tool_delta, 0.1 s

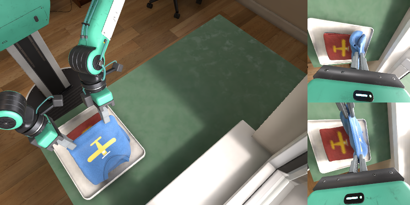R -272 670 241, 42 90 -9, 60 -35 -72, 6. L -175 669 327, 8 93 -37, 61 -33 -72, 5. Base. Camera 846, -3 87 50, 100 3 0

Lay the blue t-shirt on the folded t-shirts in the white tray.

R497480507493501498501 L502481508493500501495
